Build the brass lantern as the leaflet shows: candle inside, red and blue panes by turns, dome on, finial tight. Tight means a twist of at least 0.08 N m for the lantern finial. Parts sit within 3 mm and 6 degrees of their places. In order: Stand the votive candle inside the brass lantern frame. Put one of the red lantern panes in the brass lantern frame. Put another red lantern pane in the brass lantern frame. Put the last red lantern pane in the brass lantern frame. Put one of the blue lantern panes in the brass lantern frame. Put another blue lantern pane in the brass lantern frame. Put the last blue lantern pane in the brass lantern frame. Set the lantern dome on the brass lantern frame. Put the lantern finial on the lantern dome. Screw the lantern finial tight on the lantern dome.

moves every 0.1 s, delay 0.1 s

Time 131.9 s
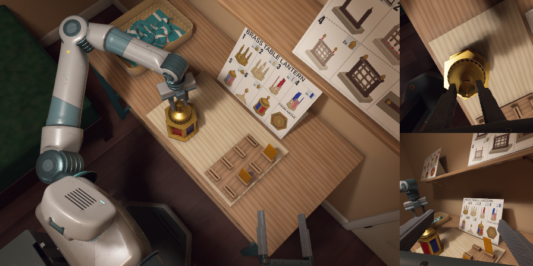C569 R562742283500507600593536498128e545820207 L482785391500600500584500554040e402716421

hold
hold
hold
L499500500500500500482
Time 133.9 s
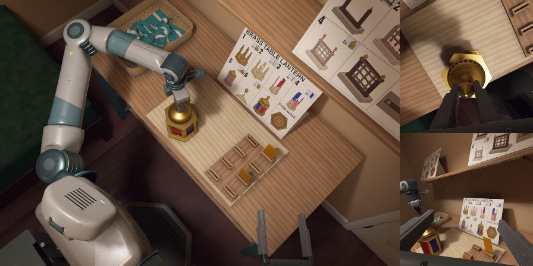C569 R562742283500507600593536498128e545820207 L482785391500600500519500402029e404723423

L499500499500565500500
L499500499500566500500e502507501
L499500499499566500500
L499500499499566500500
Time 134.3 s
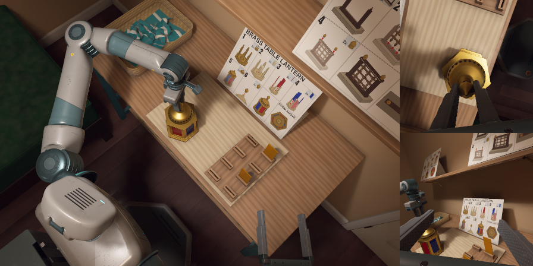C569 R562742283500507600593536498128e545820207 L482785391500600500436500423029e404726423

L499500499500565500500
L499500499500565500500e502507501
L499500499500566500500
L499500499500566500500
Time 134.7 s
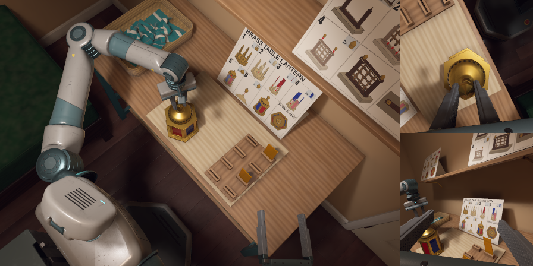C569 R562742283500507600593536498128e545820207 L482785391500600500402500480029e404728423

L499500499500566500500
L499500499500566500500e503505500
L499500499500566500500
L499500499500565500500
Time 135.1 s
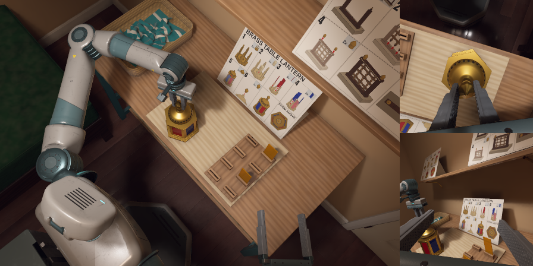C569 R562742283500507600593536498128e545820207 L482785391500600500417500556029e405730424

L499500499500565500500
L499500499500566500500
L499500499500566500500e503505500
L499500499500554500500
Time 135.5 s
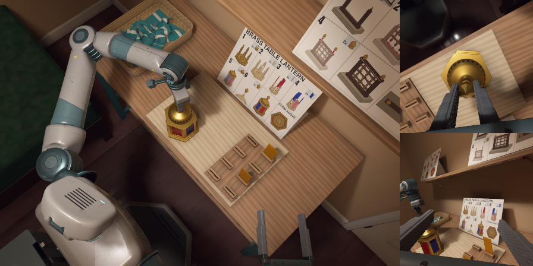C569 R562742283500507600593536498128e545820207 L482785391500600500490500599029e405733424

L499500499500533500500
hold
hold
hold
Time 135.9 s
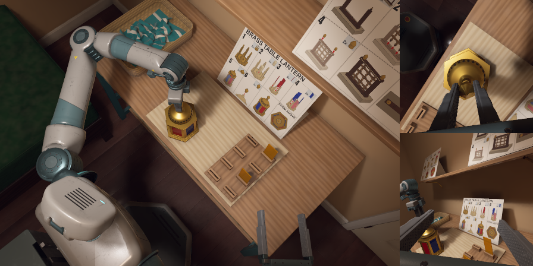C569 R562742283500507600593536498128e545820207 L482785391500600500509500600029e405733424

hold
L499500499500500500512
hold
hold
hold
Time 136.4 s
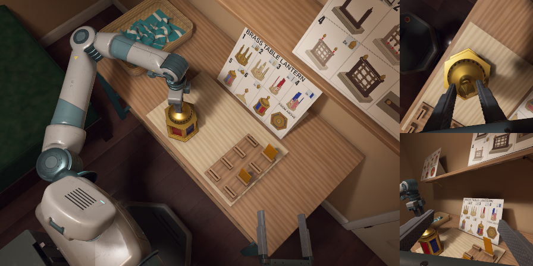C569 R562742283500507600593536498128e545820207 L482785391500600500510500600041e405733424

L499499500500488500500
L499499500500467500500
L499499499500448500500
L499499499500438500500e501493499
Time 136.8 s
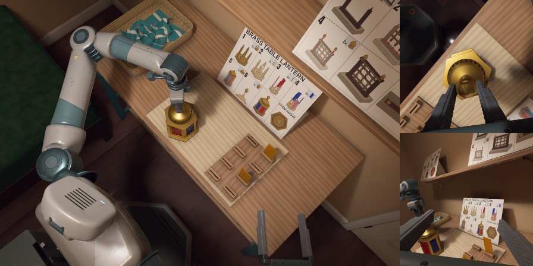C569 R562742283500507600593536498128e545820207 L482785391500600500479500598041e405733424

L499499499500435500500
L499499500500434500500
L498499500500434500500
L499499500500434500500e500493499
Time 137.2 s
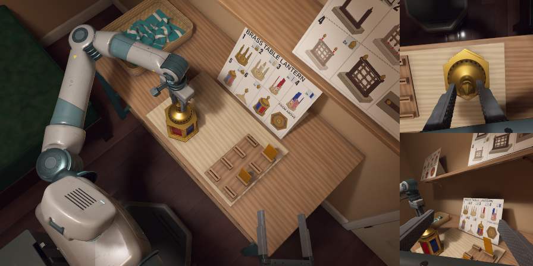C569 R562742283500507600593536498128e545820207 L482785391500600500416500555041e405731424

L499499500500435500500
L499499500500435500500
L499499499500435500500
L499499499500434500500e500493499
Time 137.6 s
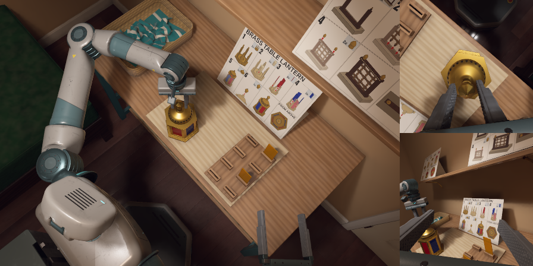C569 R562742283500507600593536498128e545820207 L482785391500600500404500471041e404728423

L499499499500434499500
L499499499500434499500
L498499499500434500500
L499499500500435500500e500493499
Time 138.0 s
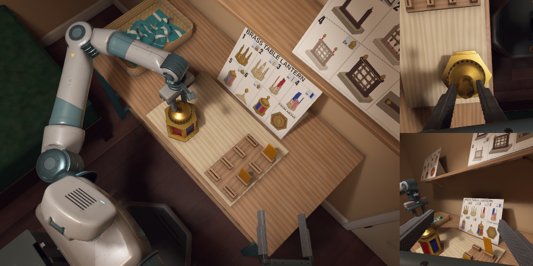C569 R562742283500507600593536498128e545820207 L482785391500600500445500416041e404726423

L499499500500435500500
L500499500500435500500
L499500499500434500500
L499499500500434500500e499493499
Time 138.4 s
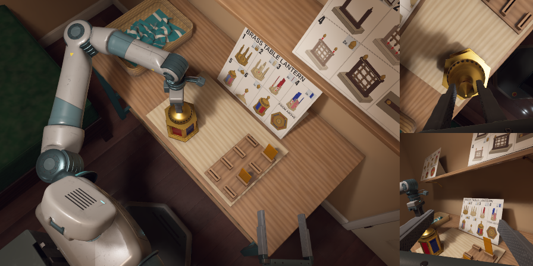C569 R562742283500507600593536498128e545820207 L482785391500600500520500402041e404724423

L499499500500446500500
L499499500500467500500
hold
hold
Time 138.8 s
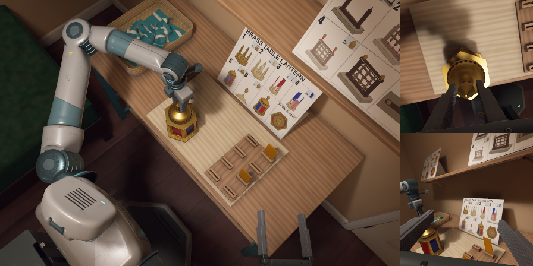C569 R562742283500507600593536498128e545820207 L482785391500600499564500423041e403722423

hold
hold
L498499499500500500481
hold
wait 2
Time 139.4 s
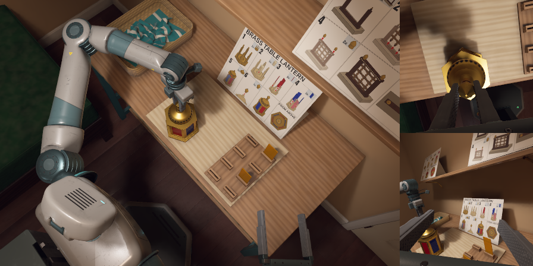C569 R562742283500507600593536498128e545820207 L482785391500600499564500423029e403722423

L499499499500512500500
L499499499500533500500
L499499499500552500504e502505501
L499499499500562500500
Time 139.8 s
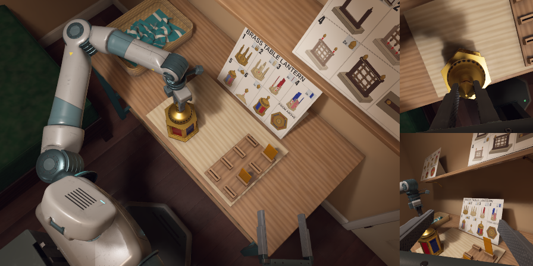C569 R562742283500507600593536498128e545820207 L482785391500600500538500407029e403723423

L499499499500565499500
L499499499500566499500
L499499499500566500500e502507501
L499499499500566500500
